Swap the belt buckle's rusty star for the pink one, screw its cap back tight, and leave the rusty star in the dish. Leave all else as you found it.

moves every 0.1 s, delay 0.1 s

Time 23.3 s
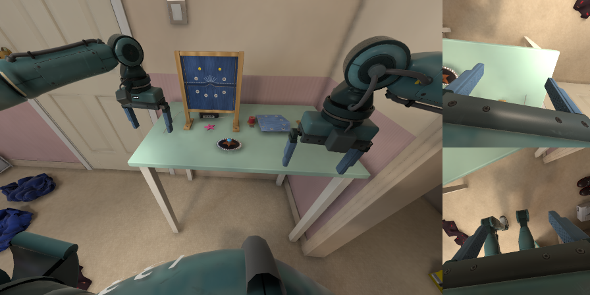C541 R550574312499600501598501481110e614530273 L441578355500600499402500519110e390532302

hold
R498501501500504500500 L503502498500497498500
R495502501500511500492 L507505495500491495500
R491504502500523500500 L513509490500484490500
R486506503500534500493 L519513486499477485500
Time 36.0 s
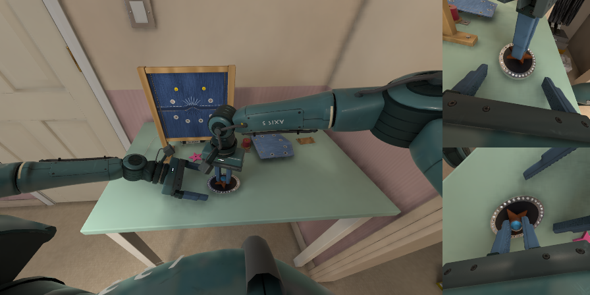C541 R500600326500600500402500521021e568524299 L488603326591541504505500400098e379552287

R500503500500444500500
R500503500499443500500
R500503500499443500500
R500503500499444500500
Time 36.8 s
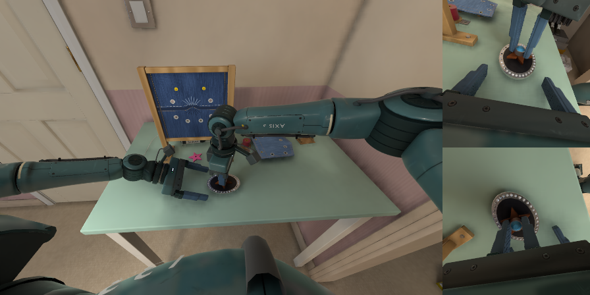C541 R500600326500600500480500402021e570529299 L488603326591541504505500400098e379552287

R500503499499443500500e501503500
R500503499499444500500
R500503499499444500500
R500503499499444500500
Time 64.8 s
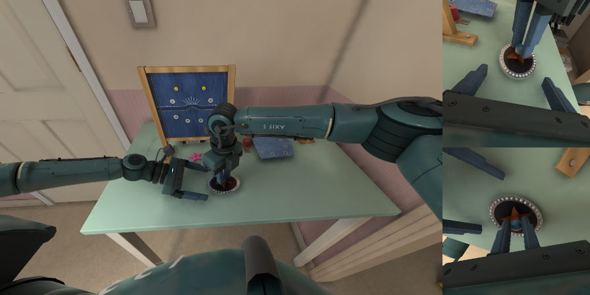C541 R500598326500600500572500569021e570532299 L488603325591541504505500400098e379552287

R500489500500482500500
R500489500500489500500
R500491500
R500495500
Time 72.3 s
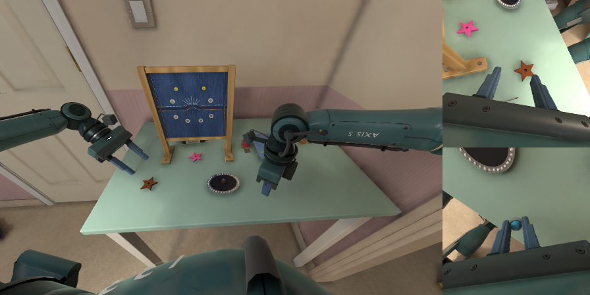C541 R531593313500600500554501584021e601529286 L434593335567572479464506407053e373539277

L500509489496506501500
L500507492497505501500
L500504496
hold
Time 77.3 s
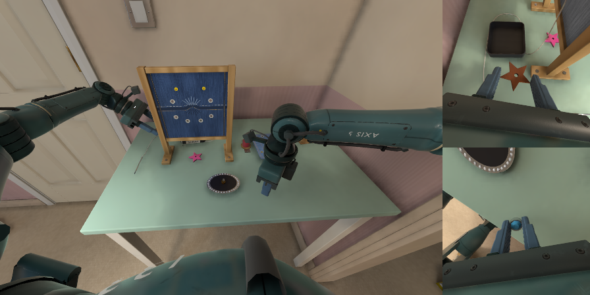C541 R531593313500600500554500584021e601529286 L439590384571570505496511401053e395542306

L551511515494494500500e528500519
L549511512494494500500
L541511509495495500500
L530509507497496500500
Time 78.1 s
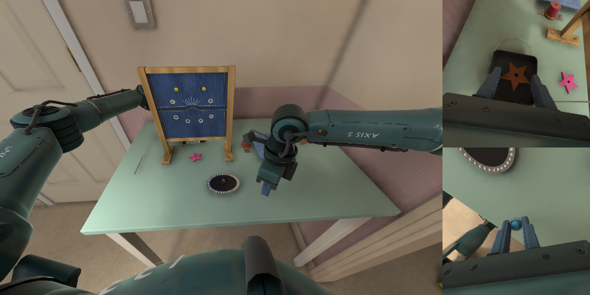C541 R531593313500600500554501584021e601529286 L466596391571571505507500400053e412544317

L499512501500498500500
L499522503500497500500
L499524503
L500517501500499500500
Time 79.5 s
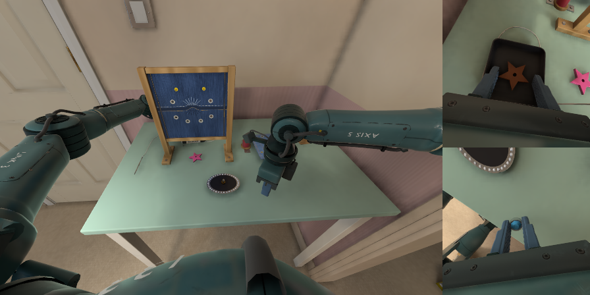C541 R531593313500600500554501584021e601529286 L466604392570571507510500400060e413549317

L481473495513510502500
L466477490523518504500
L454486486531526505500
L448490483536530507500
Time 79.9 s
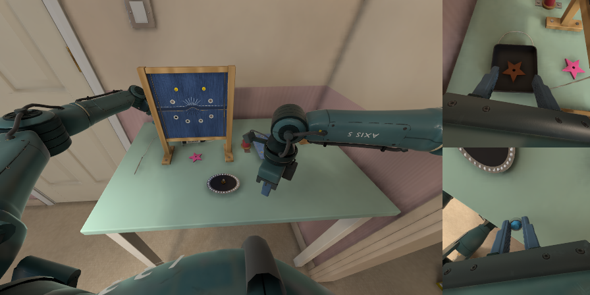C541 R531593313500600500554501584021e601529286 L458595390570571510495518402060e404544313

L449492481537531509500
L454492478536532511500
L459494475535532513500
L465495472533533516500
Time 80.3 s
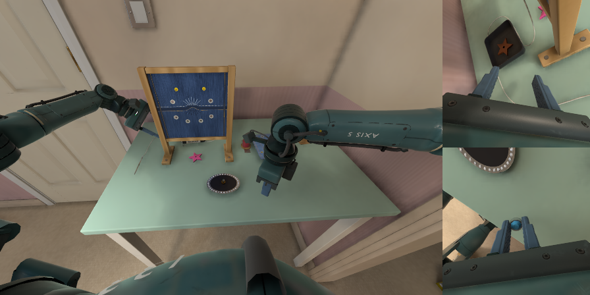C541 R531593313500600500554501584021e601529286 L439591384567572516458556428060e388544300

L471496470532533518500
L480497468530534520500
L486499466528535521500
L494500464525536523500
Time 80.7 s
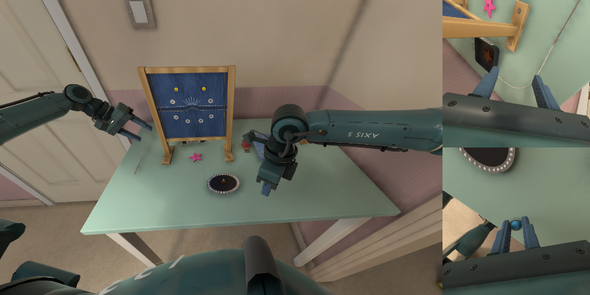C541 R531593313500600499554501584021e601529286 L425589370557579523420559496060e377542285

L500500464523536524507
L507501465521536526500
L512502466518537527500
L518503468516538527500
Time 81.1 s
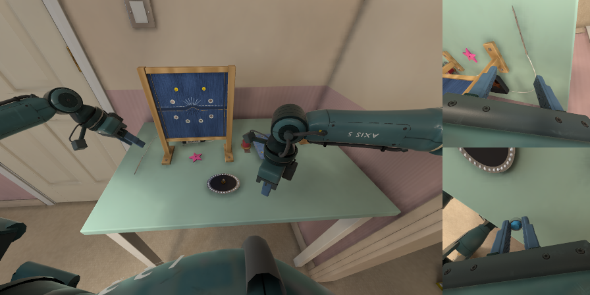C541 R531593313500600499554501584021e601529286 L424589355540588526419521555067e371539273

L522503471514538527500
L526504474512538528500
L529504478510539529500
Re499500500 L532504483509539529500e514501533
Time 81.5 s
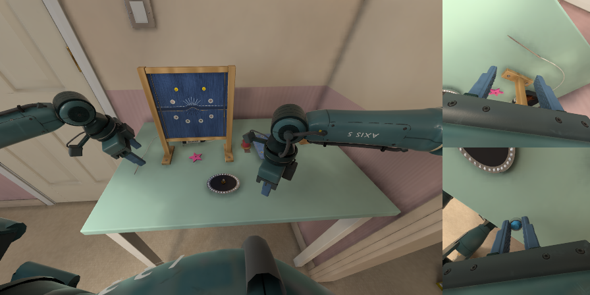C541 R531593313500600500554501584021e601529286 L433590343519594529461480590067e371539272

L534505488508539529500e521500542
L536505495507538530500e530501551
L539507502506537531500e539502557
L542508512507536531500
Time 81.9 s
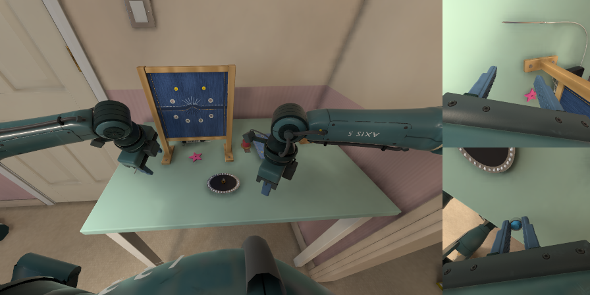C541 R531593313500600500554500584021e601528286 L447591337497593536527466590067e379540289

L543508521508534531500
L542508530509530530500
L539508535509527527500
L533507532508521523500
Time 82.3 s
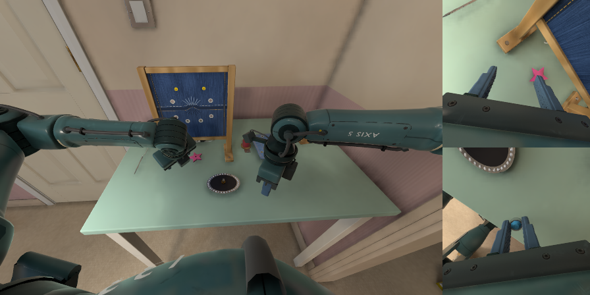C541 R531593313500600500554500584021e601528286 L464595345478582552578482560067e402541311

L525506525506515517500
L514503514503508509500
L504501505501503503500
hold
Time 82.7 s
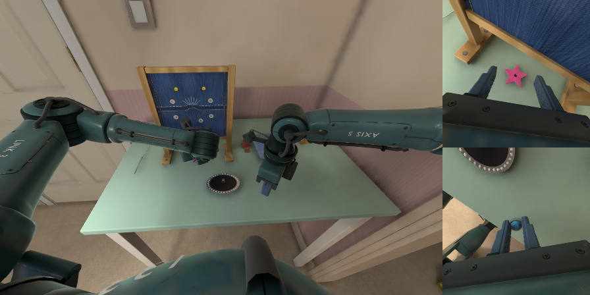C541 R531593313500600500554500584021e601528286 L475597356472571565592499540067e417541319

hold
L497509506
L495517512500501500500
L493519514
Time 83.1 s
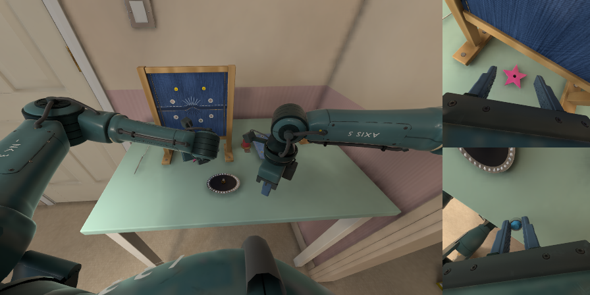C541 R531593313500600500554501584021e601528286 L475598356473571565592500539067e417541319

L495514512
L497508507
hold
hold
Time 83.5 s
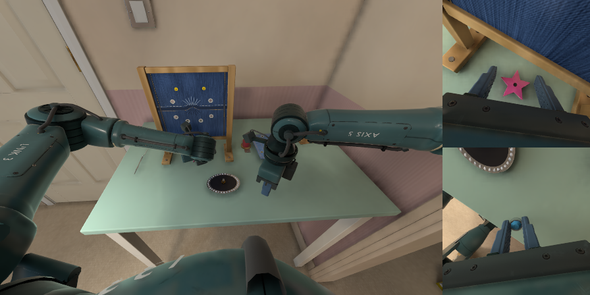C541 R531593313500600500554501584021e601528286 L472605362473571565592500538067e416544318

hold
L500501500
L500503500
L500505500
L501506500
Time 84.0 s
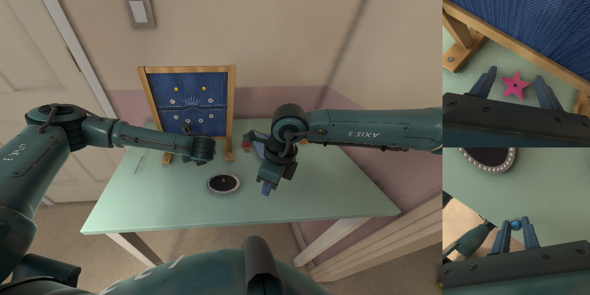C541 R531593313500600500554501584021e601528286 L472605362473571565592500538067e416544318

L500500500
hold
hold
hold
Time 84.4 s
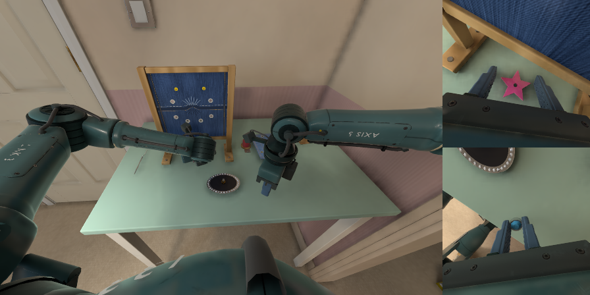C541 R531593313500600499554501584021e601528286 L472605362473570565592501538067e416544318

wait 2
L500500500500500500460
L500500500500500500460
L501500500500500500460
L501500500500500500460
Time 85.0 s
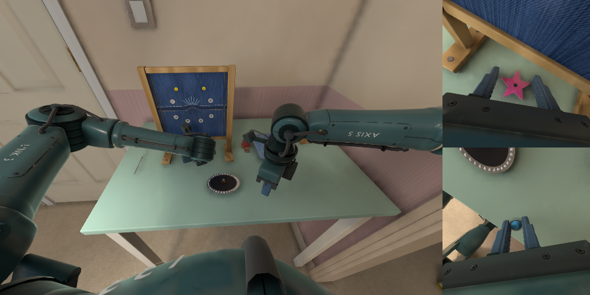C541 R531593313500600500554501584021e601528286 L472605362473571565592500538055e416544318

L500500500500500500490
L500500500500500500490
L500500500500500500490
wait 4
L500487500500500499500
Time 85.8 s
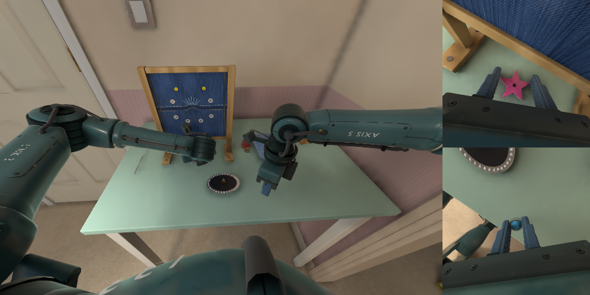C541 R531593313500600500554501584021e601528286 L472605362473571565592500538053e416544318

L500476498500498496500
L504474493500489486500
L508482486500480475500
L511490482499473468500
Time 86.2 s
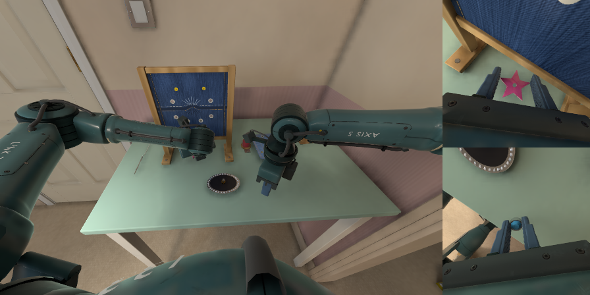C541 R531593313500600500554501584021e601528286 L473598360475573564590492544053e414542318

L512496480498470465500
L512498480497468465500
L512498480495466466500e491512494
L512498480493465467500e494509495
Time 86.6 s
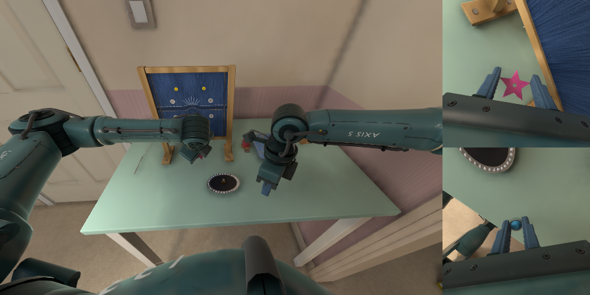C541 R531593313500600500554501584021e601528286 L478595353488583554552459575053e410547315

L513497480492465469500e494511495
L513497480490464470500
L513496482488464471500
L512496483486463473500
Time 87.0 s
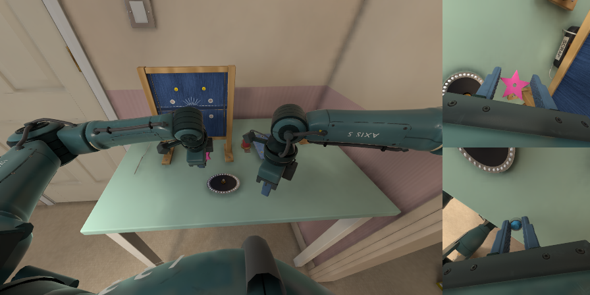C541 R531593313500600499554501584021e601528286 L483594344503591542488459590053e407552313

L512496484485463474500
L512496485484462476500
L512496486482462477500
L513496487480462478500e497510495
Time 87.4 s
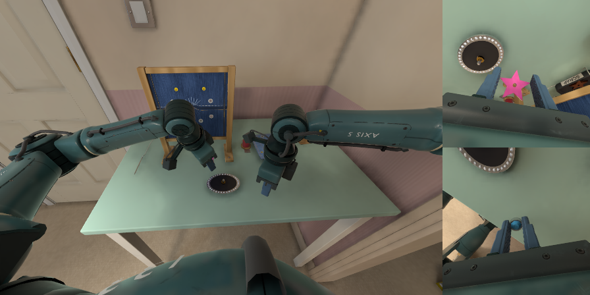C541 R531593313500600500554501584021e601528286 L488592337520594528432492573053e406558311

L512497488478462480500e496509495
L512497490476463482500
L512497491475463483500
L512498491474463484500
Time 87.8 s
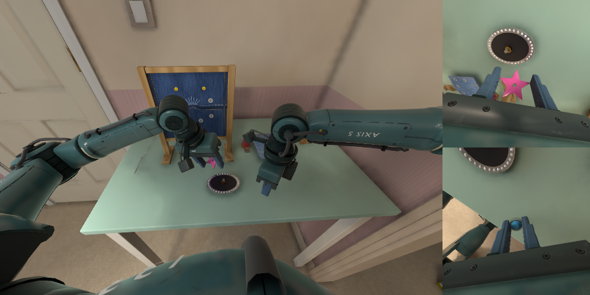C541 R531593313500600500554501584021e601528286 L493590332535593514408531523053e405562309

L511498492472464485500
L511499493470465487500
L511499494469466489500
L512500494468467490500
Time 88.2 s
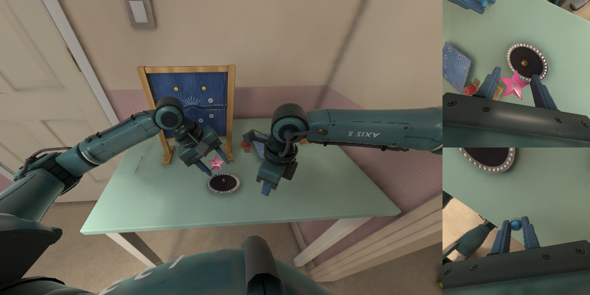C541 R531593313500600500554501584021e601528286 L498589329550586500421546460053e404568306

L512500494466468491500
L511502494465469493500e500510494
L510503495466472495500
L507512496476481496500
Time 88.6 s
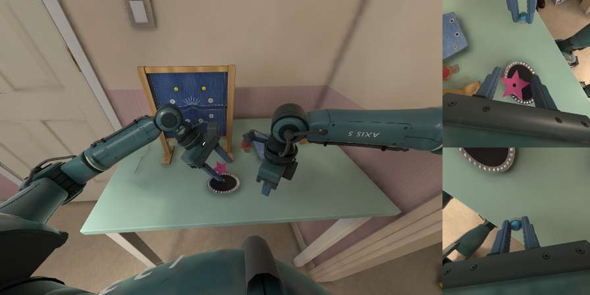C541 R531593313500600500554501584021e601528286 L503590326563576487456522413053e405573303

L504519498487490498500
L501516499495496499500
L500506500498499500500
hold
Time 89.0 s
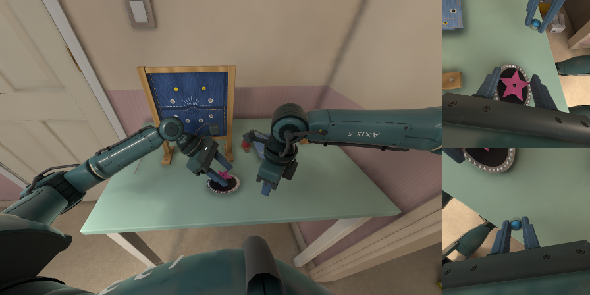C541 R531593313500600500554501584021e601528286 L505595325569570482474500403053e404577300

hold
L500501500
L500502500
L500504499
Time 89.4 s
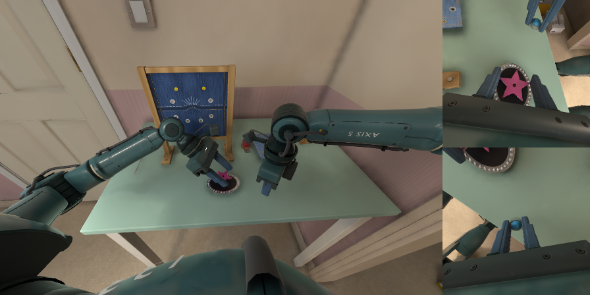C541 R531593313500600500554501584021e601528286 L505596325569570482474500403053e404577300

L500506499
L500506500
L500506500
L500506500
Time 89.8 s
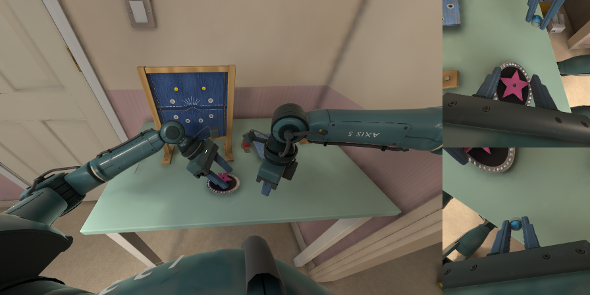C541 R531593313500600500554501584021e601528286 L505598325569570482474500403053e404578300

L500506500
L500506500
L500505500
L500503500
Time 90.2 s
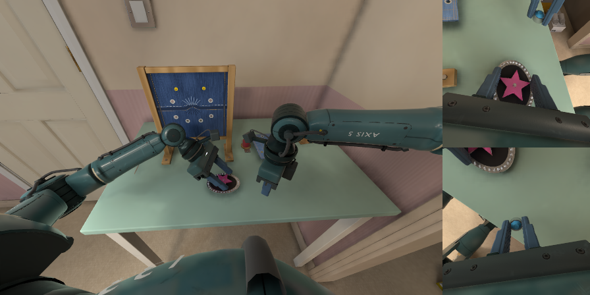C541 R531593313500600500554501584021e601528286 L505600325569570482474500403053e404579299

hold
hold
hold
L500500500500499500514
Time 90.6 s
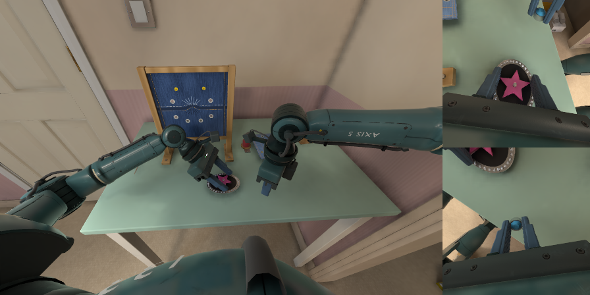C541 R531593313500600500554501584021e601528286 L505601325569570482474500403053e404579299

hold
L500500500500500500500
hold
hold
hold
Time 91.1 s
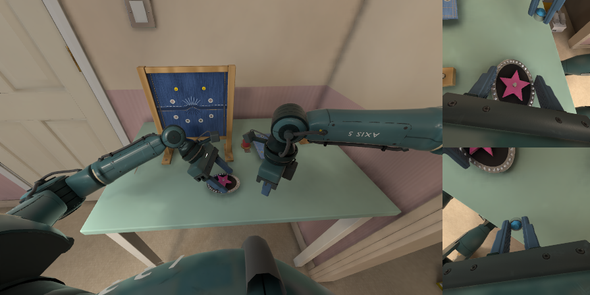C541 R531593313500600500554501584021e601528286 L505601325569570482475500403067e404579299

R488500505 L492492502
R475500510500499500500 L483486504500498498512
R462500516500498500500 L476492504500492492500
R456500519501498500500 L475504501499487486519
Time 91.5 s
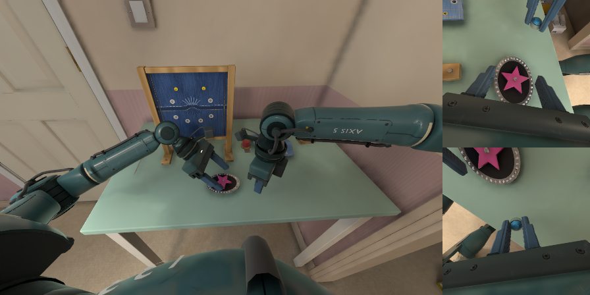C541 R526593315500600499554501584021e597529289 L502598326570570483476500403072e401577298

R452500520501498500500 L476511498498484482500
R454500519501498500500 L478512498498484480510
R463500516 L481511498498487483500
R473500512500499501500 L486509499499491487500
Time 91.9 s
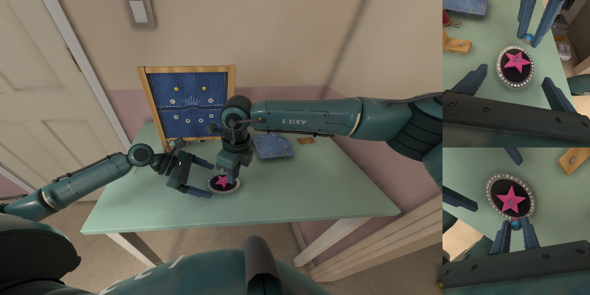C541 R506593323500600499551500586021e578530297 L491601326588548500499501400098e387578280

R486500507500499501500 L493505500499495493500
R495500502 L497502500
hold
L500500500500500500500
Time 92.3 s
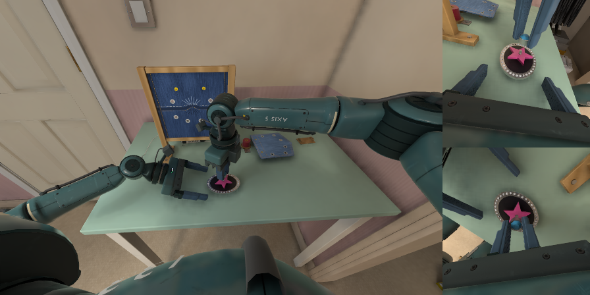C541 R500593326500600499550501587021e571531299 L488603325591540505506500400098e383578272

R501501500
R501508500
R501514500
R500512500
hold
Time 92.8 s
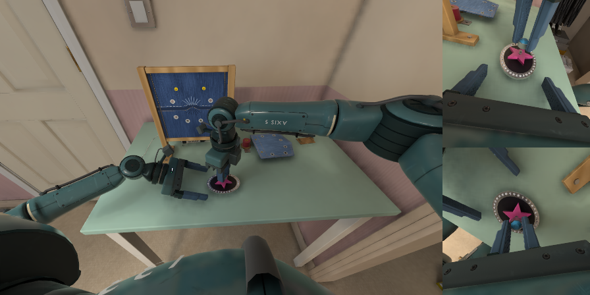C541 R501596326499600499550501587021e571532299 L488603325591540505506500400098e383578272

hold
hold
R500502501
R500504501
R500506500
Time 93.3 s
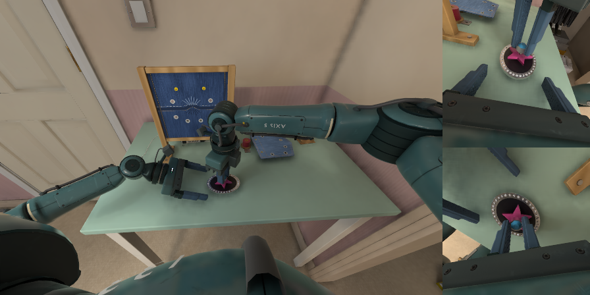C541 R500598326499600499550501586021e571533299 L488603325591540505506500400098e383578272

R500506500
hold
R500504500
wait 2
R500504500500508500500e499497500 L500500500
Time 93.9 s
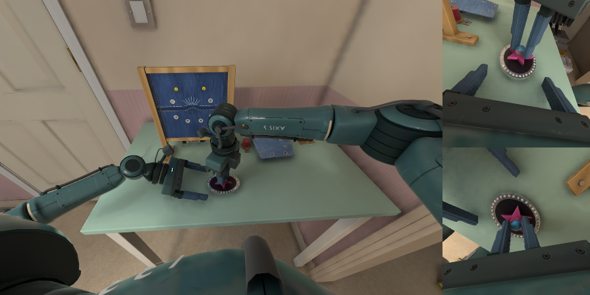C541 R500599326499600500550500586021e571534300 L488603326591540505506500400098e383578272

R500504500500519500500
R499504500500534500500
R499504500500547500500
R499504500500554500500
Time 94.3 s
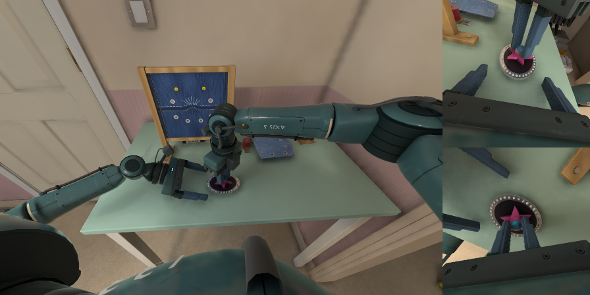C541 R500599326500600500571500571021e570532299 L488603325591540505506500400098e383578272

R499504500500556500500
R499504500500557500500
R499504500500557499500
R499504500500556499500
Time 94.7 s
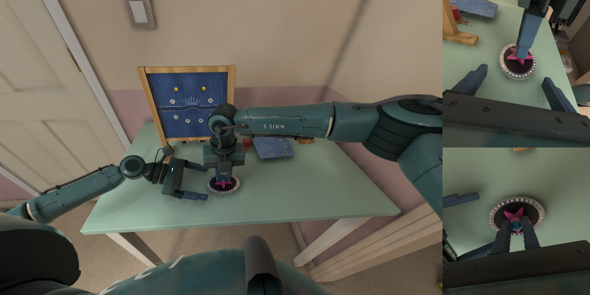C541 R500599326499600500600501501021e570532299 L488603325591540505506500400098e383578272

R499504500500556500500
R499504500501556500500e498495500
R499504500501556499500e497495500
R499504500500556500500e497495500
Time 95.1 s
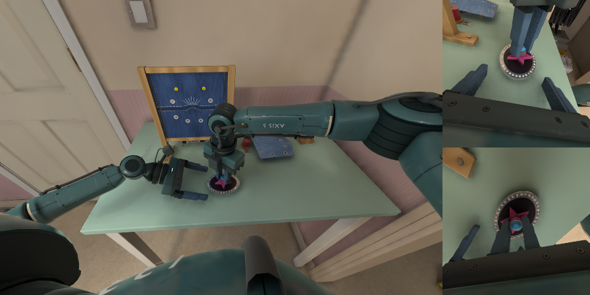C541 R500599326499600499577500436021e570530299 L488603325591540505506500400098e383578272

R499504500500556500500
R499504500500556500500
R500504500500556500500
R500504500501556500500
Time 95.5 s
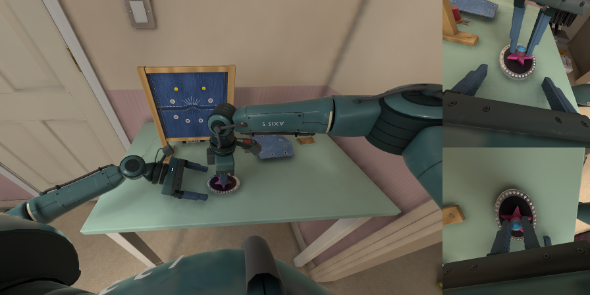C541 R500599326500600499498499400021e569528299 L488603325591540505506500400098e383578272

R500503500501556499500
R500503501500556499500
R500503501500557500500
R500503501501557500500
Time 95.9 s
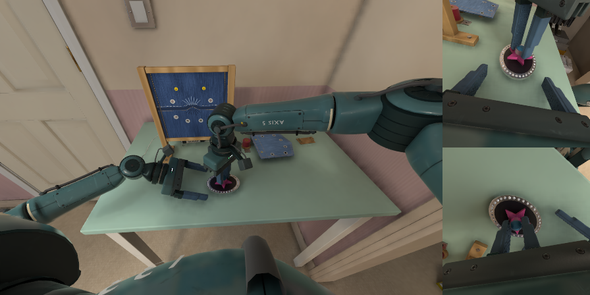C541 R500599326500600499428499431021e568526299 L488603325591540505506500400098e383578272

R500503500501556499500
R500503500500556499500e496491499
R500503500500556499500
R500503500501556499500
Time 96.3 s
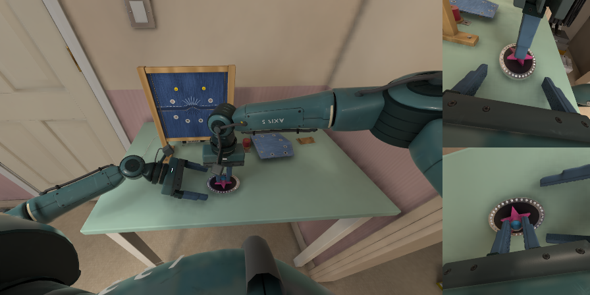C541 R500599326500600500400500494021e568523299 L488603325591540505506500400098e383578272

R500503500501556499500
R500503500500556500500
R500503500500556500500
R500503500500556499500
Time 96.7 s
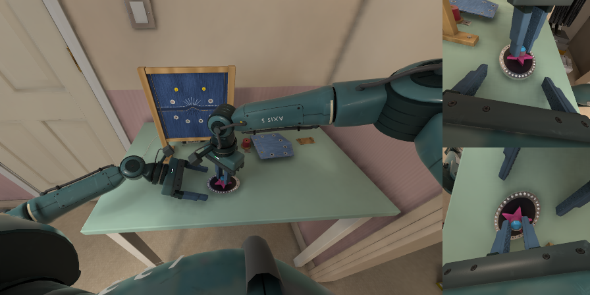C541 R500599326499600500433500574021e566520298 L488603325591540505506500400098e383578272

R500503500500554499500
R500502500500540500500
R501501500500524500510
R500501500500511500509
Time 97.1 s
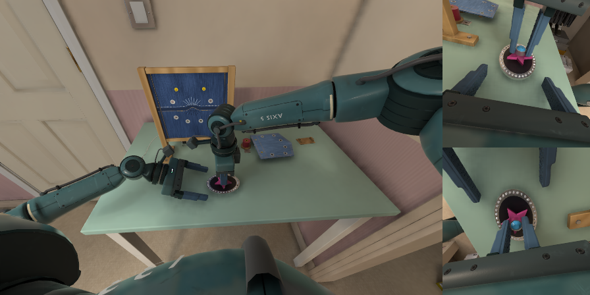C541 R500599326500600500493500600021e565517298 L488603325591540505506500400098e383578272

R500500500
hold
R500500500500498500500
R500500500500485500500
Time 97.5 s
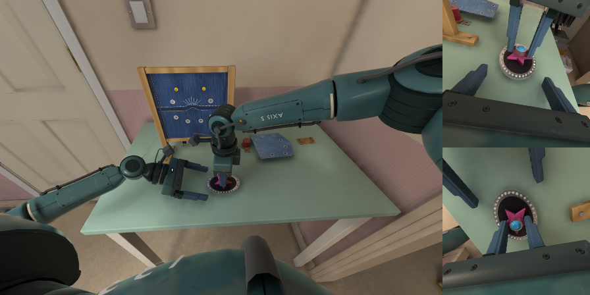C541 R500599326500600500507501600030e565516297 L488603325591540505506500400098e383578272

R500500500500469500500
R500500500500457500500
R500500500500451500500
R500500500500448500500
